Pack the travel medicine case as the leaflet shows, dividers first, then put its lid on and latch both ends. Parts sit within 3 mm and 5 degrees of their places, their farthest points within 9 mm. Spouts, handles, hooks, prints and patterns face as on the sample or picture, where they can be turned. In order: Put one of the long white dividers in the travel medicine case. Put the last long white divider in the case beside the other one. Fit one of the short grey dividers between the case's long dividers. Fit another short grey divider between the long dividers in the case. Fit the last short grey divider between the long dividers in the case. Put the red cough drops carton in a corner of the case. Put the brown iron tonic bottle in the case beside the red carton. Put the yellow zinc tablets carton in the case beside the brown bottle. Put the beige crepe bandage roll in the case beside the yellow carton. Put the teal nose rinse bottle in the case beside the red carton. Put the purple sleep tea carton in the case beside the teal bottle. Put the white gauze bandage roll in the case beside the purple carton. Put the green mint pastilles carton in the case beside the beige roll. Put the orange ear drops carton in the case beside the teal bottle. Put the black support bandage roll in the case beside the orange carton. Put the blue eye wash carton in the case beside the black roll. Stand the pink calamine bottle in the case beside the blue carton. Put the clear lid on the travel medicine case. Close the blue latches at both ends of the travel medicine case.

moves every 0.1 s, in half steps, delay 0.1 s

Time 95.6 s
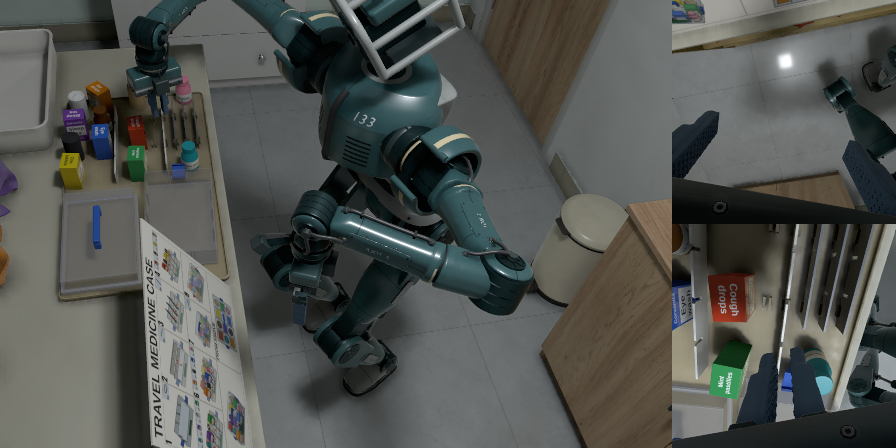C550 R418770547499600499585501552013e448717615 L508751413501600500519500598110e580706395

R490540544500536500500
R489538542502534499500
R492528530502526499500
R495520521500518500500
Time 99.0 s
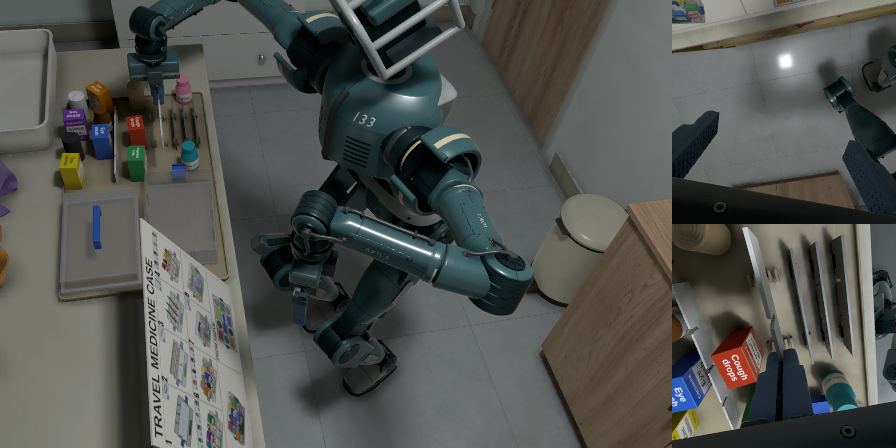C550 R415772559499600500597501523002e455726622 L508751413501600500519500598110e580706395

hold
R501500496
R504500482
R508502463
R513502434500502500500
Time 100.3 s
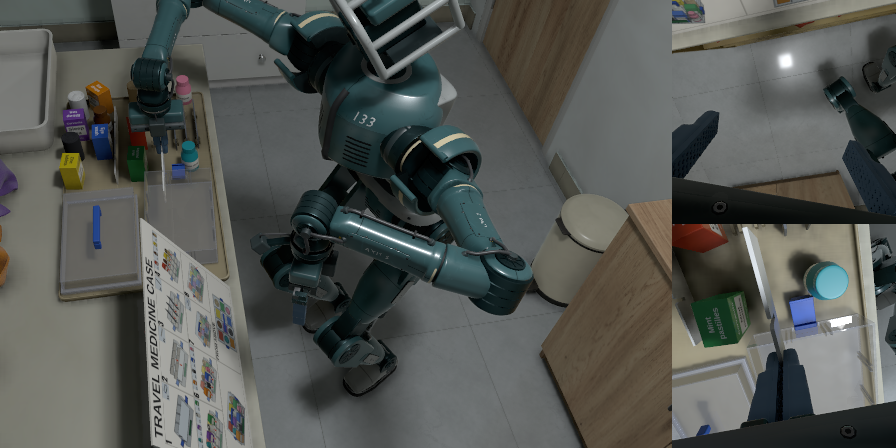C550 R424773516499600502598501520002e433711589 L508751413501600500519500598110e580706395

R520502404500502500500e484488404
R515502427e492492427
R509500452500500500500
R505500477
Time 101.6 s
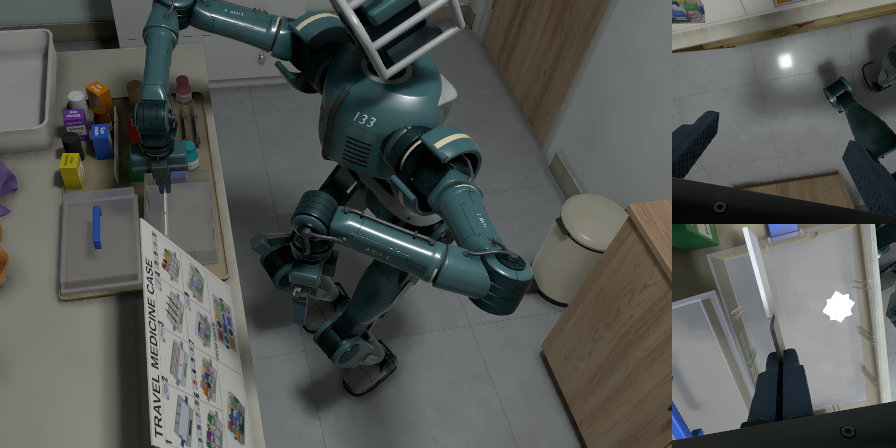C550 R429778493499600503598500518002e429710565 L508751413501600500519500598110e580706395

R501512497
R501510496
R499512498498502501500
R500514500496502499500
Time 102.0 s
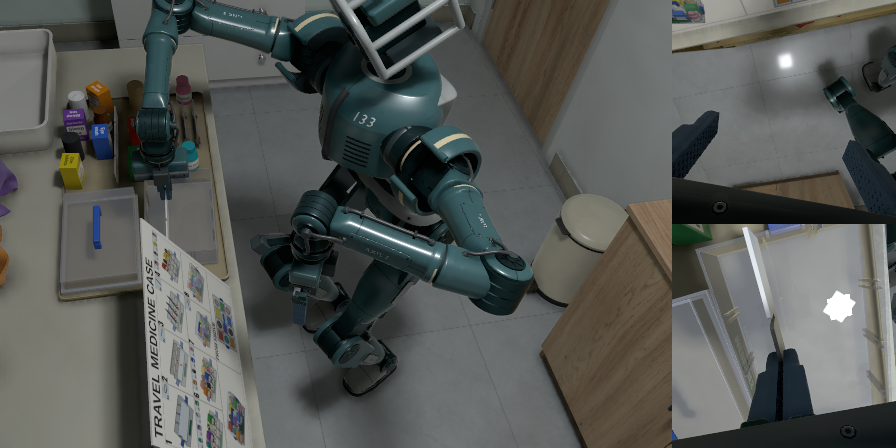C550 R429782493499600503598500519002e428711564 L508751413501600500519500598110e580706395

R501520502494500500500
R499524503496500499500
R498528501497500499500
R498530501
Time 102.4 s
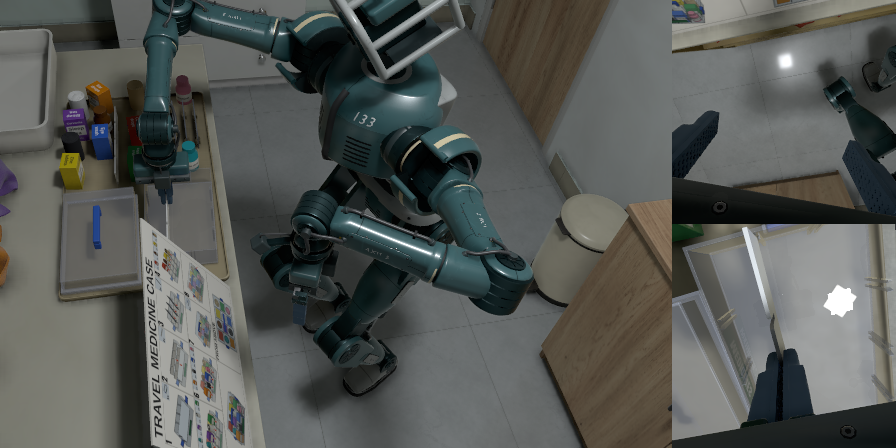C550 R429786493500600500598501518002e428714566 L508751413501600500519500598110e580706395

R500530500
R500524500
R500518500
R500512500
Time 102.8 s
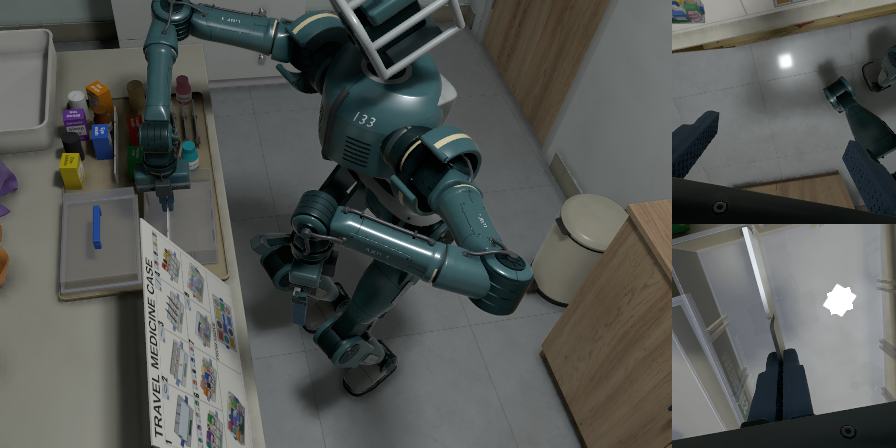C550 R429793493500600499598500518002e427717565 L508751413501600500519500598110e580706395

hold
hold
hold
R500502500500500500512
hold
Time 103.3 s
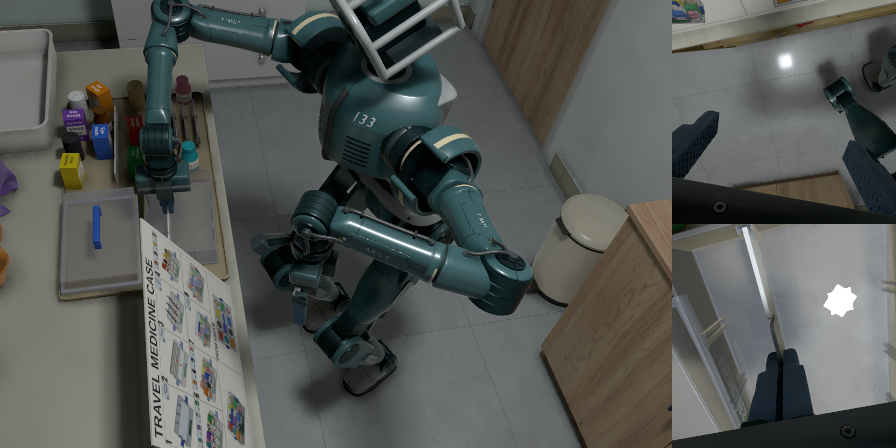C550 R429794493500600499598500518002e427717565 L508751413501600500519500598110e580706395

hold
hold
R500490500
R500474500
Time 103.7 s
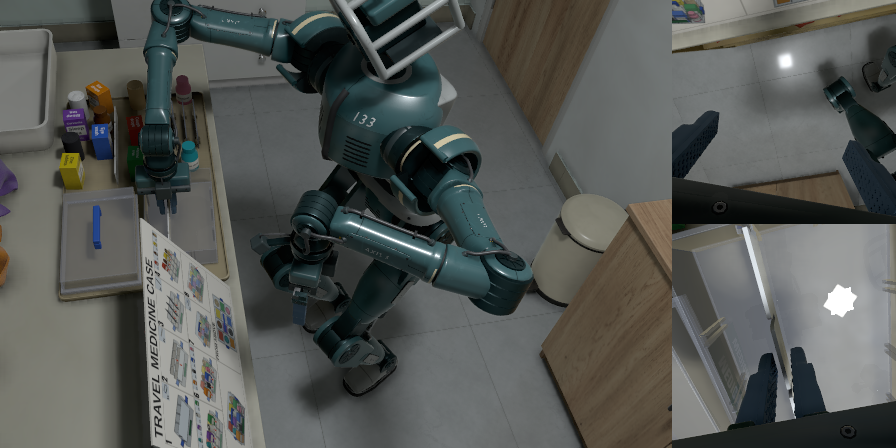C550 R429794493500600499598500518014e427718565 L508751413501600500519500598110e580706395

R500448500
R498420501e508460510
R486420520
R466442548
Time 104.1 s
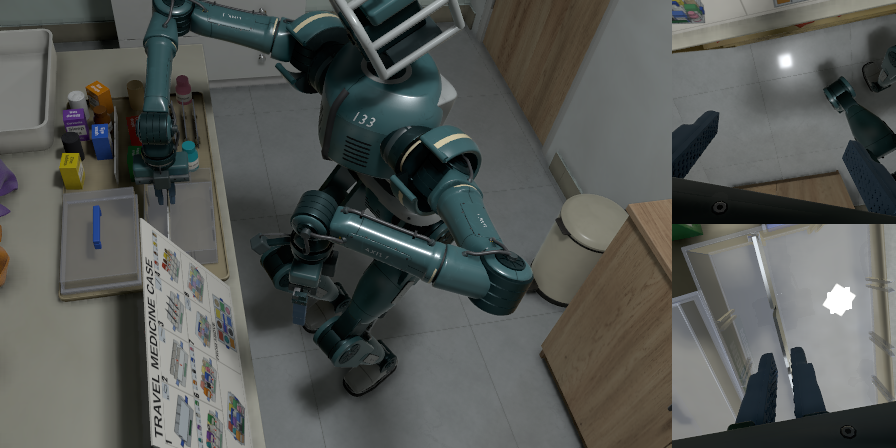C550 R429784493500600499598501518014e428713567 L508751413501600500519500598110e580706395

R450470570
R442492582500498500500
R437506587
R438510589e518512566
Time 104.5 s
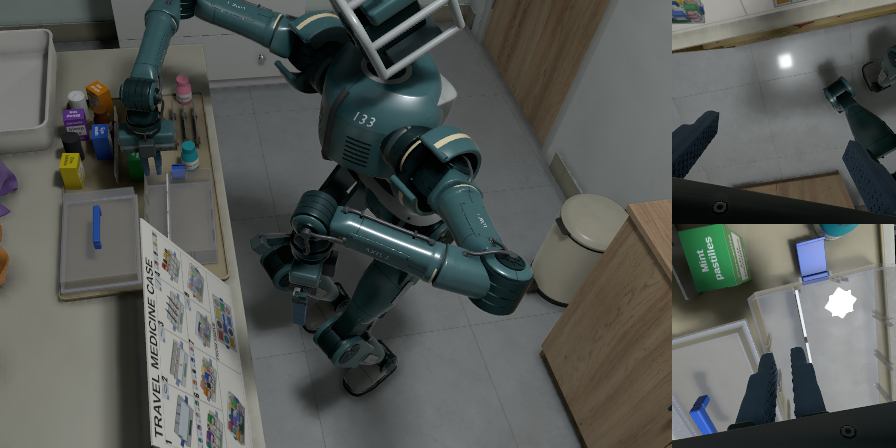C550 R419775507500600499598501519014e431711581 L508751413501600500519500598110e580706395

R439510587502498499500
R440508584
R439510587
R437508587
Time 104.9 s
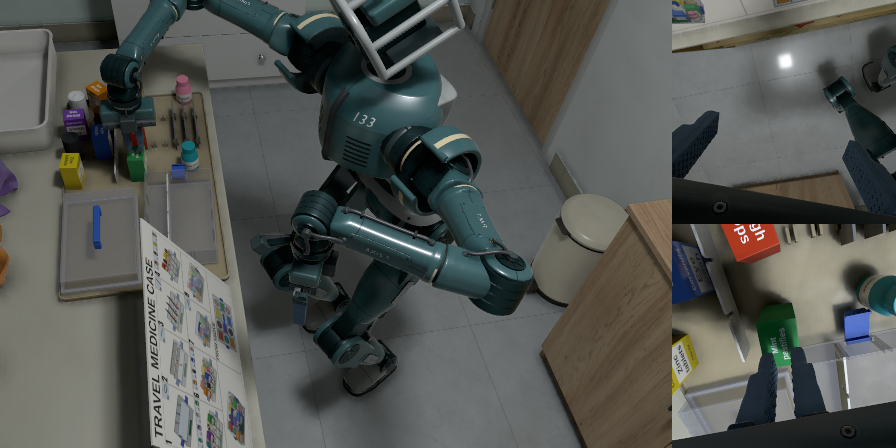C550 R405777526500600499598500520014e435715595 L508751413501600500519500598110e580706395

R439508587501498502500
R442508582
R450508570
R466506550
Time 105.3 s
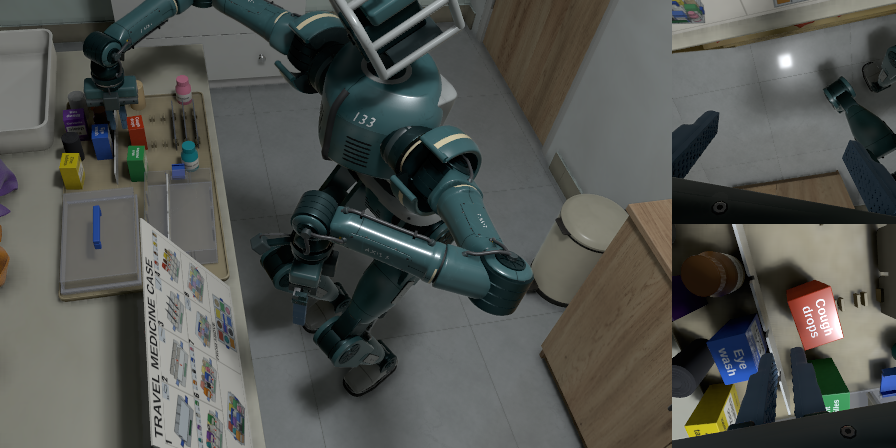C550 R392779545500600499598501521014e439719604 L508751413501600500519500598110e580706395

R480502528
hold
hold
hold
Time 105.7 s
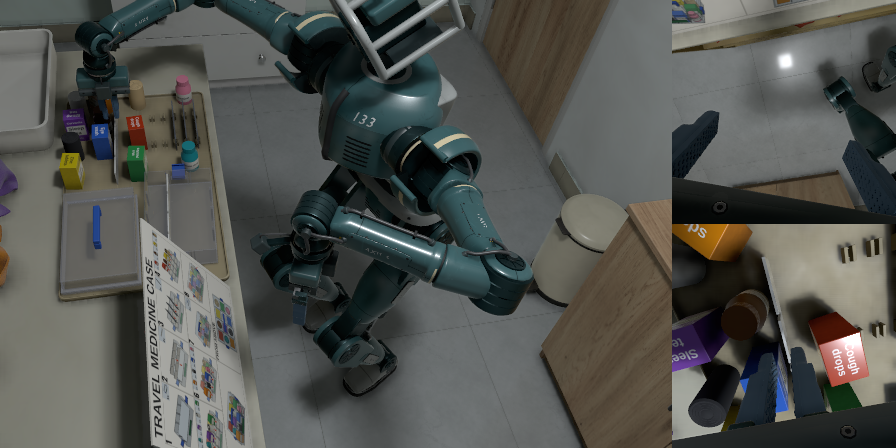C550 R387780552499600499598501521014e440720606 L508751413501600500519500598110e580706395

R500500500
R500502500
R500516500
R500534500e496500495
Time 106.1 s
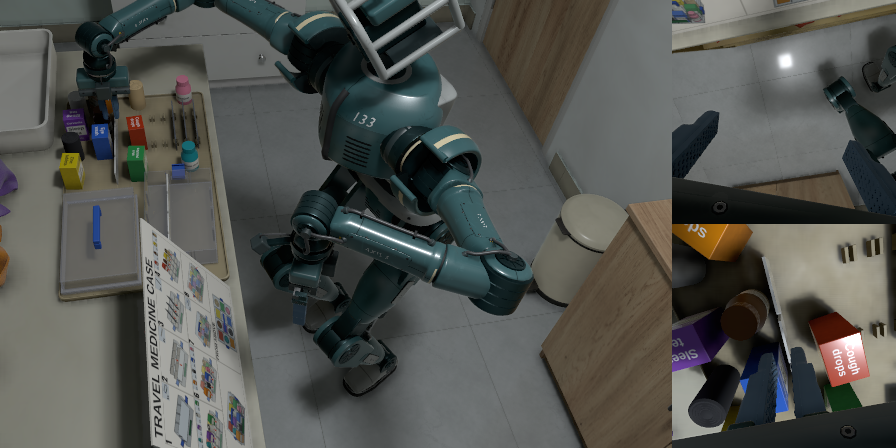C550 R387780552499600499598501521014e440720606 L508751413501600500519500598110e580706395

R500550500
R499556498
R500552500
R500538500
